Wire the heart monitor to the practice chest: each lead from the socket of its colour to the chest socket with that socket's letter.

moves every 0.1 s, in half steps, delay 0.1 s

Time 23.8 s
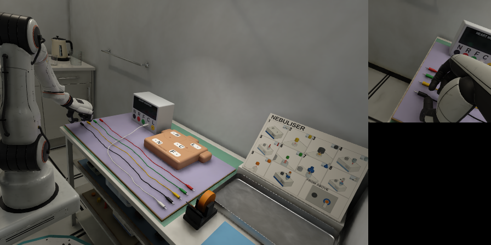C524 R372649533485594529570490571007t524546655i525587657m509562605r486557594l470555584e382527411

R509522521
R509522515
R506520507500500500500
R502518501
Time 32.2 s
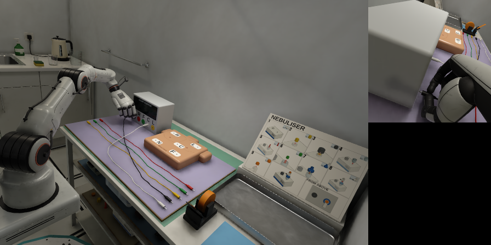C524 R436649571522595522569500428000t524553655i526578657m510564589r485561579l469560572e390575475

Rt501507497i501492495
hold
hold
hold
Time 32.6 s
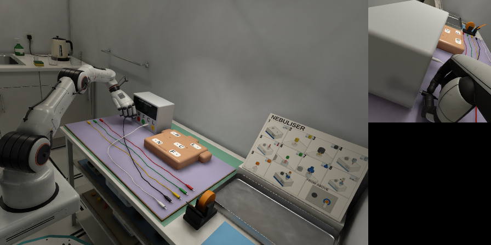C524 R436649571523595522569500428000t524553655i526578657m510564589r485561579l469560572e390574475

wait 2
Rt502509496i502491495
Rt502511495i502489494
R503496499
R504496502i502489493
R506498502t502513494i503487492
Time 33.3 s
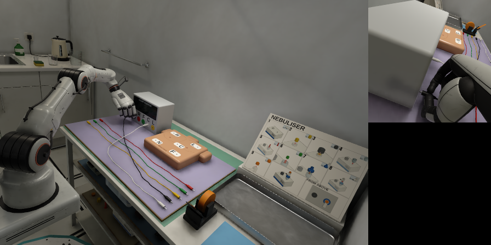C524 R436649571522595522569500428000t524553655i526578657m510564589r485561579l469560572e390575475

R507498503t503515493i503485491
R507496503t503517491i504483489
R507496503t504520490i504481488
R509496504t504522488i505479486
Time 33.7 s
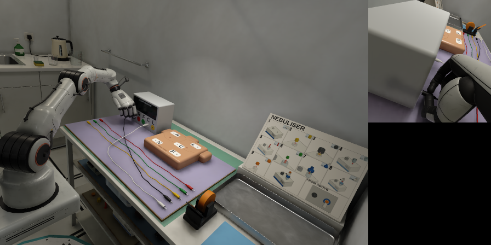C524 R437649571522595521569500427000t524553655i526578657m510564589r485561579l469560572e390576476

R509496504t505524487i506477484
R508496506
hold
R506494502i505476484
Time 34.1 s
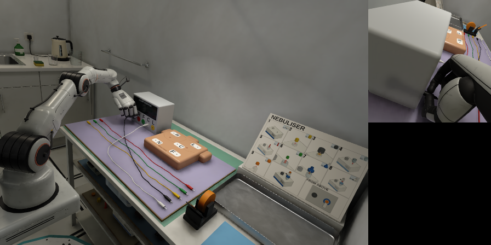C524 R438650572522595521569500428000t524554655i526578657m510564589r485561579l469560572e391578476

R506494502
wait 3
R506494502
R507494503
hold
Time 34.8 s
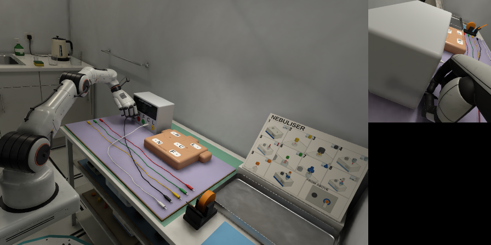C524 R438650572522595521569500427000t524554655i526578657m510564589r485561579l469560572e391578477

R507494503
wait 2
R506494502t503512494i502487492
R504494500t500501500i500499500l500500501
R503494499t500499500i500501500l500500501
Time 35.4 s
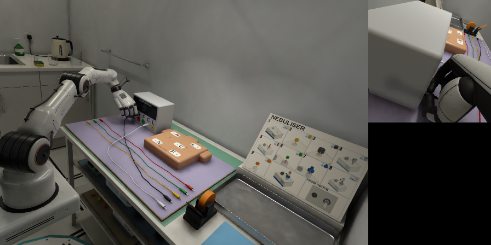C524 R438649573522595522569500427000t523554655i526578657m510564589r485561579l469560572e391579477

Rt500498500i500502500l501500500
Rt501497500i500502500l501500500
Rt501497500i500503500
Rt501493500i499507500m500498506r501497504l501497503
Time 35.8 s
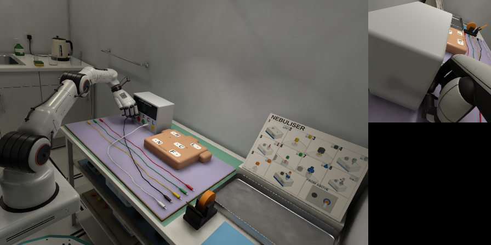C524 R439649573523595522569500427000t523551655i526581657m510564589r485562579l469560572e391578477

Rt501496499i499506499m500497510r500498504l500499505
Rm499498512r500497509l500499506
R497496497t501500500m499500509r500499505l501499503
R496486494m499501506r501496506l502497505
